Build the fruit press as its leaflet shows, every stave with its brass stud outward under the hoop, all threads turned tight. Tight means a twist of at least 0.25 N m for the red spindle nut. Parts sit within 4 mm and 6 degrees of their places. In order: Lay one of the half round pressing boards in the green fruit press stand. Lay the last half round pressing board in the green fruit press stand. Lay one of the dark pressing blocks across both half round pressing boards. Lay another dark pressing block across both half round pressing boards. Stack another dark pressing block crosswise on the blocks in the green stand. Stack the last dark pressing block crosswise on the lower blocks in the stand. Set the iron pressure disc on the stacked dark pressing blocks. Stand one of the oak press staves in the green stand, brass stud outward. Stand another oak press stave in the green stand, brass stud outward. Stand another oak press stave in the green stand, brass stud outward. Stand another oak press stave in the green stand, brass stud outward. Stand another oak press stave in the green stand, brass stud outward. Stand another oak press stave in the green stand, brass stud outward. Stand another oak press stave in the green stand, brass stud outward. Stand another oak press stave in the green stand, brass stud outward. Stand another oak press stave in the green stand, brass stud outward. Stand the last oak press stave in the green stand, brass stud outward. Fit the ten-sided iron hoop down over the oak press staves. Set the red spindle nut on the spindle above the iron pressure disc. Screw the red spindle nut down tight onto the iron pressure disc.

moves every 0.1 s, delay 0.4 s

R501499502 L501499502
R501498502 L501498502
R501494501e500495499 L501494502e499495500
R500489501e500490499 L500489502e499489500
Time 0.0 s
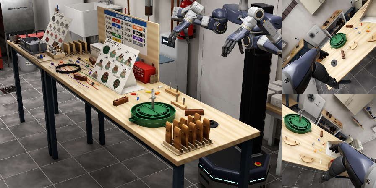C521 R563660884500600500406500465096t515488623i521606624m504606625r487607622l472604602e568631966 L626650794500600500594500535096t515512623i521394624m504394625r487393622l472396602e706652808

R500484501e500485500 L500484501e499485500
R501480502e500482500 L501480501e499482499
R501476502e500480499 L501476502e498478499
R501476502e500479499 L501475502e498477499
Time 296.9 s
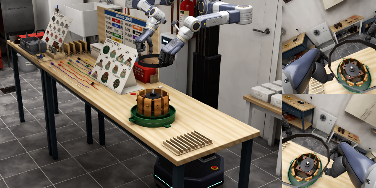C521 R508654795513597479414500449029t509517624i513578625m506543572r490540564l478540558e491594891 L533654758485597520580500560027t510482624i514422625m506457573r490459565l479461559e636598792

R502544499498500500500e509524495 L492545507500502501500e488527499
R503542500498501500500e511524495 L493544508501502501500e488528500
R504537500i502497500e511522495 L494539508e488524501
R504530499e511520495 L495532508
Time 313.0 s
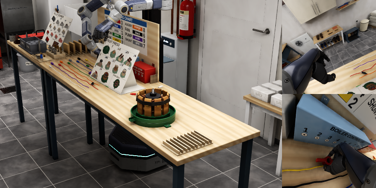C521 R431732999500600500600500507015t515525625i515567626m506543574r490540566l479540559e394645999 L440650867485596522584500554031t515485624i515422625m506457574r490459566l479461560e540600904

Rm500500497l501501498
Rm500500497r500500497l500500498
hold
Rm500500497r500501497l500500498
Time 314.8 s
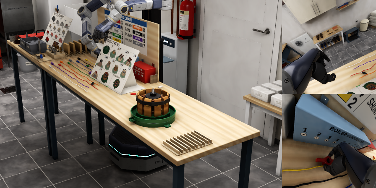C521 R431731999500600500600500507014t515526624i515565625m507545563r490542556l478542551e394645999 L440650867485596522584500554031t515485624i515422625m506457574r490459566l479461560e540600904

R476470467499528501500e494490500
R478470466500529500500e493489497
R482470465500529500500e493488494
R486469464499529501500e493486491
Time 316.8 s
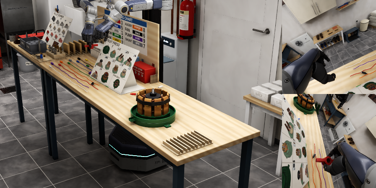C521 R418674931500600502488502401014t515526624i515565625m507545563r490542556l478542551e388615999 L440650867485596522584500554031t515485624i515422625m506457574r490459566l479461560e540599904

hold
hold
hold
B500501500
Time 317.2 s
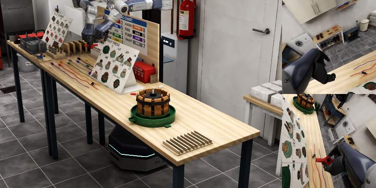C521 R418675931500600502488502401014t515526624i515565625m507545563r490542556l478542551e388615999 L440650867485596522584500554031t515485624i515422625m506457574r490459566l479461560e540599904

R501499502 B500504500
B500509500
B500513500
B500517500
B500522500
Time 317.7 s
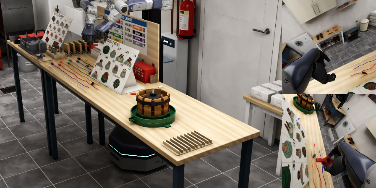C521 R418675931500600502488502401014t515526624i515565625m507545563r490542556l478542551e388615999 L440650867485596522584500554031t515485624i515422625m506457574r490459566l479461560e541599904

R501499501 B500526500
Rt500520494 B500530500
B500534500
B500538499
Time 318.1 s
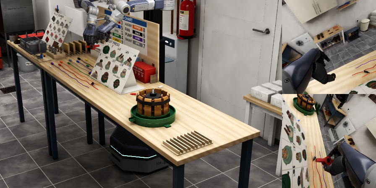C521 R422675926500600502488502401014t515526624i515565625m507545563r490542556l478542551e391615999 L444650861485596522584500554031t515485624i515422625m506457574r490459566l479461560e543600900

B500541499
B500544500
B500547500
B500550500
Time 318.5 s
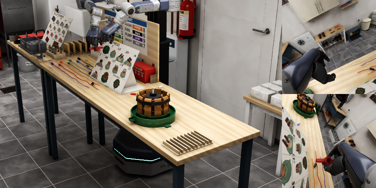C521 R429675914500600502488502401014t514526624i515565625m507545563r490542556l478542551e398615999 L451650850485596522584500554031t515485624i515422625m506457574r490459566l479461560e551600888

B500552500
B500554500
Rt502519494 B500557499
R500499502 B500559499
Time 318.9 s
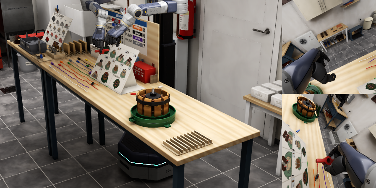C521 R440675897500600502488502401014t514526624i515565625m507545563r490542556l478542551e409615996 L462650833485596522584500554031t515485624i515422625m506457574r490459566l479461560e561600872

B500560500
B500560500
B500561500
B500561500
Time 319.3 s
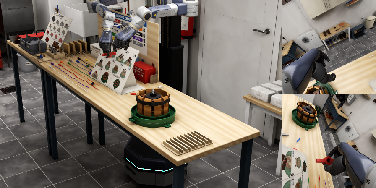C521 R453675876500600502487502401014t514526624i515565625m507545563r490542556l478542551e422615975 L475650812485596522584500554031t515485624i515422625m506457574r490459566l479461560e574600852

B501561499
B501561499
B500561500
B500560500
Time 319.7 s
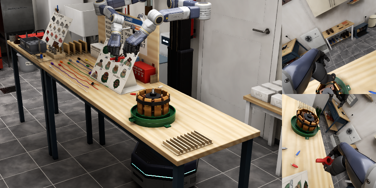C521 R468675853500600502487502401014t514526624i515565625m507545563r490542556l478542551e436615953 L490650789485596522584500554031t515485624i515422625m506457574r490459566l479461560e588600829

Rt503520495 B500559500
B500557500
B500555500
B500552499
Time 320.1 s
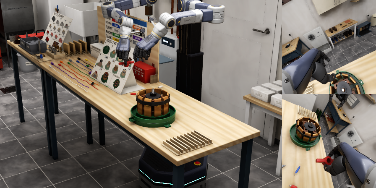C521 R482675830500600502487502401014t514526624i515565625m507545563r490542556l478542551e451615930 L504650766486596522584500554031t515485624i515422625m506457574r490459566l479461560e603599806

B500550499
B500548500
B500545500
B500541500
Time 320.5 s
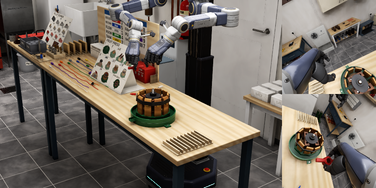C521 R496675809499600502487502401014t516526624i515565625m507545563r490542556l478542551e464615909 L518650744485596522584500554031t515485624i515422625m506457574r490459566l479461560e616599784

B500538500
B500534500
B500530500
B500526500
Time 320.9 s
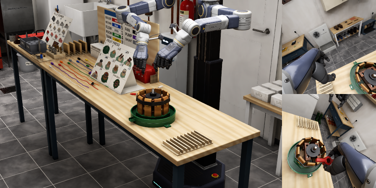C521 R507675791500600502487502401014t516526624i515565625m507545563r490542556l478542551e476615891 L528650727485596522584500554031t515485624i515422625m506457574r490459566l479461560e627599766

B500523499
B500518499
B500514500
B500509501
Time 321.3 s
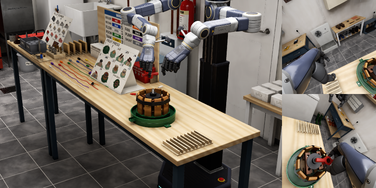C521 R514675779500600502487502401014t516526624i515565625m507545563r490542556l478542551e484615878 L536650715485596522584500554031t515485624i515422625m506457574r490459566l479461560e636599753

B500505500
hold
hold
hold
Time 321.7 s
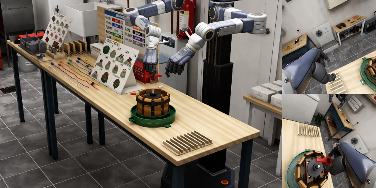C521 R518675773500600502487502401014t516526624i515565625m507545563r490542556l478542551e488615871 L540650708485596522584500554031t515485624i515422625m506457574r490459566l479461560e640599745

hold
hold
R500499505
R499501509
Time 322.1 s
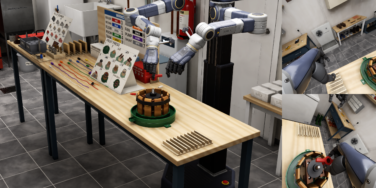C521 R518675773500600502487502401014t516526624i515565625m507545563r490542556l478542551e489615870 L540649708486596522585500553031t515485624i515422625m506457574r490459566l479461560e641599744

R498515510
R498528509
R499528506
R501519503e503507499
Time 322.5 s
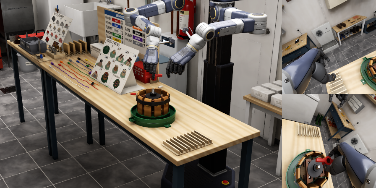C521 R518675773499600502487502401014t516526624i515565625m507545563r490542556l478542551e489615870 L541650708485596522584500554031t515485624i515422625m506457574r490459566l479461560e641600744

R501509501
hold
hold
hold
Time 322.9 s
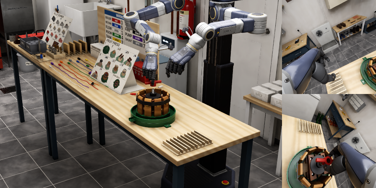C521 R518686776500600502487502401014t516526624i515565625m507545563r490542556l478542551e489621873 L540650708486596522584500553031t515485624i515422625m506457574r490459566l479461560e641599744

hold
hold
R500498502
hold
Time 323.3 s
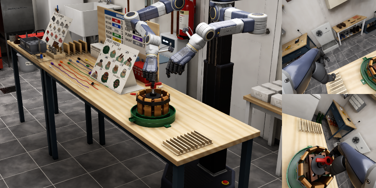C521 R518687776500600502487502401014t516526624i515565625m507545563r490542556l478542551e490622872 L540650708485596522584500554031t515485624i515422625m506457574r490459566l479461560e641599744

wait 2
R501501502t501520494i503481494
R500505502499500499500
R500506502
R500505502
R501504501500502500500
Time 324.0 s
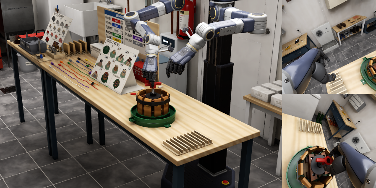C521 R518687776500600502487502401014t516526624i515565625m507545563r490542556l478542551e490621873 L540650708485596522584500554031t515485624i515422625m506457574r490459566l479461560e641599744

R501503501500504500500
R500501502499509500500
R500499501499514500500
R500499501500521500500
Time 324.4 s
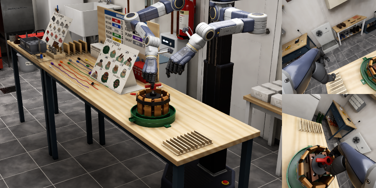C521 R518690776501600501487501401014t515526624i515565625m507545563r490542556l478542551e490623873 L540650708486596522584500553031t515485624i515422625m506457574r490459566l479461560e641599744

R500499501500526500500e509506486
R500499502500528500500
R500499502500528501500
R500499502500529501500e516504479
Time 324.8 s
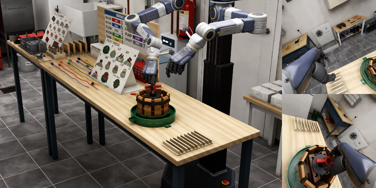C521 R518691776501600501474501403014t514526624i515565625m507545563r490542556l478542551e491626872 L540650708485596522584500553031t515485624i515422625m506457574r490459566l479461560e641599744

R500499502500528500500
R500499502500526500500
R501499502501523500500
R501499502501517500500
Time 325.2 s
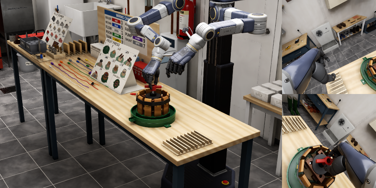C521 R518691776501600500437501422014t514526624i515565625m507545563r490542556l478542551e496629867 L540650708486596522584500554031t515485624i515422625m506457574r490459566l479461560e641600744

R501499502500511500500
hold
Rt504520494
hold
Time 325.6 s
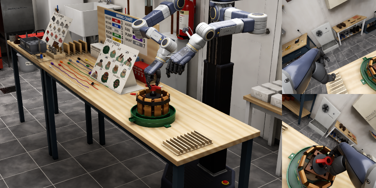C521 R518691776501600500412501453014t514526624i515565625m507545563r490542556l478542551e503631859 L540650708485596522584500554031t515485624i515422625m506457574r490459566l479461560e641599744

hold
Rt502510498i501490498
Rt499500500i500499500
Rt499498500i500501500
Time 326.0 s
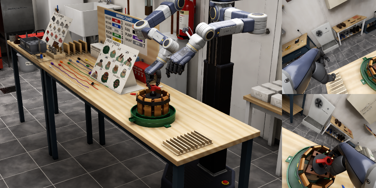C521 R518691776501600500408501462014t514526624i515565625m507545563r490542556l478542551e505632857 L540650708486596522584500553031t515485624i515422625m506457574r490459566l479461560e641599744

R500500501t500497500i500502500
Rt500497500i500503500
Rt500495500i500506500m500499503r500499502l500499501
Rt501497500m500499506r500497503l500498504
Rm500500506r500499506l500499503
Rt501500500m500500506r500499504l501499506
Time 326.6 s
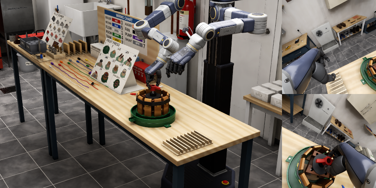C521 R518691776501600500408501461018t513524624i515567626m507545563r490542556l478542551e505632857 L540650708485596522584500554031t515485624i515422625m506457574r490459566l479461560e641599744

Rm500499505
R500494502m499499504r500500502e499494496
R500485502r500500502
R502481508500497500500r500500502l500500501
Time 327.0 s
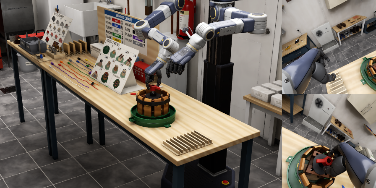C521 R518691776501600500408501461024t514520624i515573626m507544568r490540560l478540554e505632857 L540650708485596522584500554031t515485624i515422625m506457574r490459566l479461560e641599744

R506482518500492501500m500500501r500500502
R507487523500489501500r500500502
R506493522500489500500
R505498516500493500500
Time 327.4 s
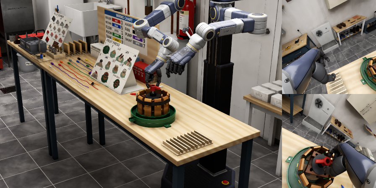C521 R518688776501600500408501461023t514520624i515574626m506543573r490540563l479539559e504630856 L540650708485596522584500554031t515485624i515422625m506457574r490459566l479461560e641599744

hold
R501500502501499500500
hold
hold
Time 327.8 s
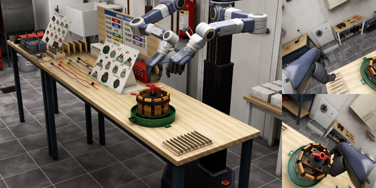C521 R520683784500600500414500449023t515520624i515574626m506543574r490540566l478539559e498629864 L540650708485596522584500553031t515485624i515422625m506457574r490459566l479461560e641599744

Rt505502500i500502500m500500501
Rt529516498i500518499m500500514r500500505l500500501
Rt548537486i504543491m498529546r498509535l499500516
Rt546555469i507560475m497582543r494552553l493522540
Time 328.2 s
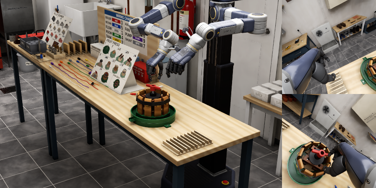C521 R521683786500600501416501446023t515520624i515574626m506543574r490540566l478539559e497629865 L540650708485596522584500554031t515485624i515422625m506457574r490459566l479461560e641600744

Rt518561457i509546475m499601512r492595528l483566535
Rt491549463i508523483m501572484r494586498l482579506
Rt487526480i505508491r499546482l488556484
Rt493507496i503502498m500505495r501510493l497521486
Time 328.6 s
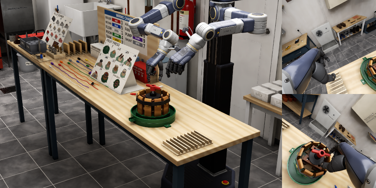C521 R521683786500600501416501446020t546536622i516595624m505546597r490539579l478538564e497629865 L540650708486596522584500553031t515485624i515422625m506457574r490459566l479461560e641599744

Rt498495507i502493507m500480511r501493505l500503497
Rt492488514i502485514m500425514r503451517l503477515
Rt483483515i502474519m501399476r506409492l512434510
Rt476484512m501425442r506417451l517422476
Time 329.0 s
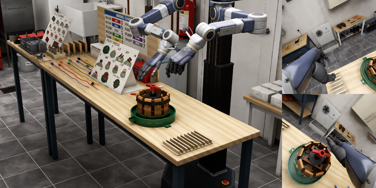C521 R521683786500600501416501446028t561601576i526641599m504647609r482636606l460616591e497629865 L540650708485596522584500554031t515485624i515422625m506457574r490459566l479461560e641599744

Rt482492504r501457440l511448453
Rt491495502i500492504r501492467l507484463
Rt498498499m500500494r501500492l503500484
Rt500497500m500501497r501501496
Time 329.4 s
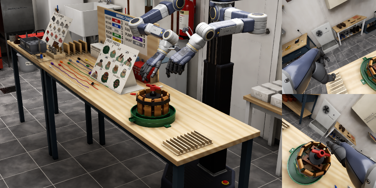C521 R521683786500600501416501446000t550590590i529626613m505568618r489580619l466589604e497629865 L540650708485596522584500553031t515485624i515422625m506457574r490459566l479461560e641599744

R500502502l501501497
R500507502m500500499r500500498
R500512501r500500499e501502500
R500515501e502503500
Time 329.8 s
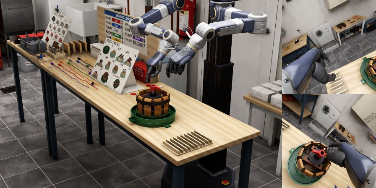C521 R521683786500600501416501446000t533580595i529611621m505540566r490537563l478536558e497629865 L540650708485596522584500554031t515485624i515422625m506457574r490459566l479461560e641599744

R501515502e502505501
R501512502
R500506504
R500502509
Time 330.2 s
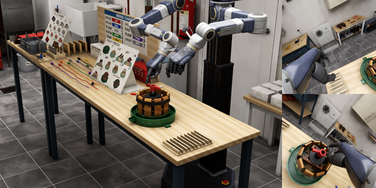C521 R520686786500600501416501446000t533578595i529610622m505540564r490537559l478537555e498630865 L540650708485596522584500554031t515485624i515422625m506457574r490459566l479461560e641599744

R502500515
R504499521
R511499522
R521501521i499500500e502505502
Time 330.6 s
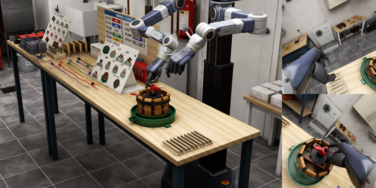C521 R520691786500600501416501446000t533578595i529610622m505540564r490538559l478537555e498632866 L540650708485596522584500554031t515485624i515422625m506457574r490459566l479461560e641600744

R529501513e507504492
R534500501e514504481
R531500488i500498500e518502475
R523500477i501497501e519499474
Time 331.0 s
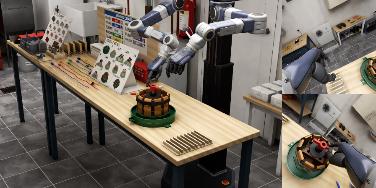C521 R523691793500600500416500446000t533578595i530612621m505540564r490538559l478537555e497634870 L540650708486596522584500553031t515485624i515422625m506457574r490459566l479461560e641599744

R511500471i501496501e516496477
R498500469e511494483
R485499473e504493490
R475499481e497493498
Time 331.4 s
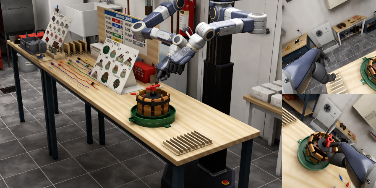C521 R536692794500600501416500446000t533578595i528612621m505540564r490538559l478537555e502636863 L540650708486596522584500554031t515485624i515422625m506457574r490459566l479461560e641600744

R469499493i501502499e490496508
R467500506e484498517
R472500517i500503499e482501522
R480500527e482503526
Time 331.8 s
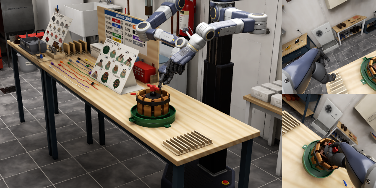C521 R536692781500600501416501446000t533578595i528606622m505540564r490538559l478537555e508634855 L541650708485596522584500554031t515485624i515422625m506457574r490459566l479461560e641600744

R492500533i499502499e486505526
R505500534i499502500e491506521
R517500529e498507511
R527500520i498500501e505507499
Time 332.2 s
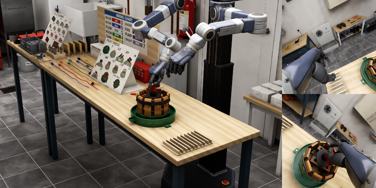C521 R523692781500600501416501446000t533578595i530607622m505540564r490538559l478537555e501633862 L540650708486596522584500553031t515485624i515422625m506457574r490459566l479461560e641599744

R532500508500500500500e511506487
R533501496i499497501e516504478
R528501484i500496501e519501474
R519500474i501497501e519497474
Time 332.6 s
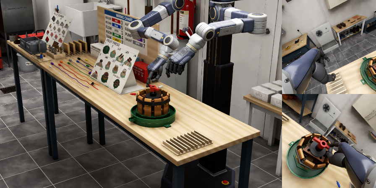C521 R523692795500600500416500446000t533578595i530613620m505540564r490538559l478537555e497635871 L540650708486596522585500553031t515485624i515422625m506457574r490459566l479461560e641599744

R506500470
R493500470i502500500
R481499476i502501499
R472499485i502502499
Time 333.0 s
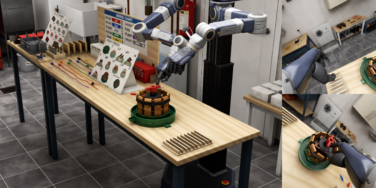C521 R537693793500600500416500446000t533578595i527611621m505540564r490538559l478537555e503637863 L540649708485596522584500554031t515485624i515422625m506457574r490459566l479461560e641600744

R475499493e492494504
R487499498i501503499
R497499501i500502499
Ri500502499
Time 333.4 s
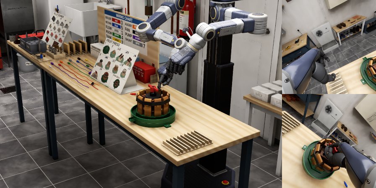C521 R535693780500600501416501446000t533578595i528607622m505540564r490538559l478537555e508635856 L541650708485596522584500554031t515485624i515422625m506457574r490459566l479461560e641599744

Ri499502499
hold
R498500503i499500500
R487500509
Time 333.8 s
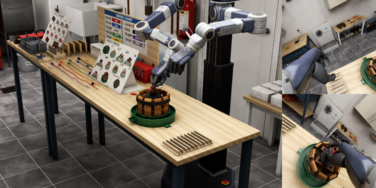C521 R528693778501600500416501446000t533578595i530609621m505540564r490538559l478537555e506633857 L540650708486596522584500553031t515485624i515422625m506457574r490459566l479461560e641599744

R477500517i499499501
R479500527
R489500533i498500501e484503525
R503500533e490503519
